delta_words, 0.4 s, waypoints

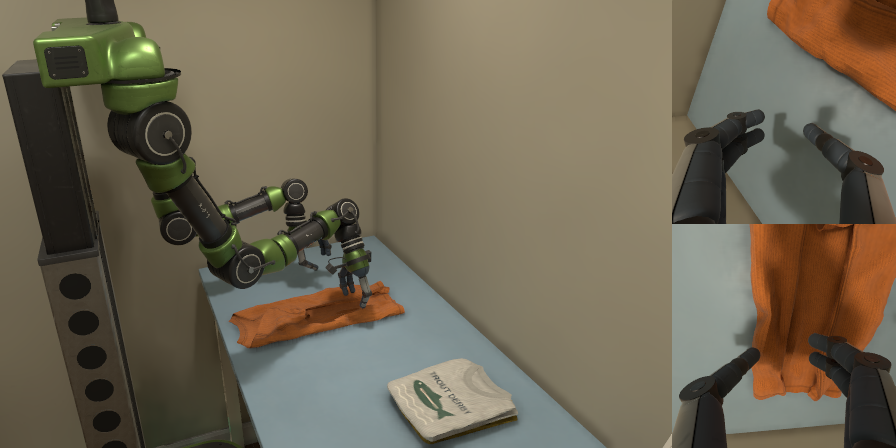R 28 825 1412, -1 99 12, -51 -11 86, 53, tips 0 -35 146, 12 35 146, -12 35 147. L -77 815 1628, 46 86 22, -53 46 -71, 42, tips 0 30 146, 12 -29 147, -12 -29 147. Base. Camera 1693, -1 39 92, 100 3 0

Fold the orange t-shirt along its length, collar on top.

R right 27 up 4 near 4 tipnear 2 ccw 11 tipright 2 close 2t500501499i500498500m500499500 L right 34 up 3 away 9 tipaway 13 cw 24 open 1t500500500i500500500m500500500 B500500500
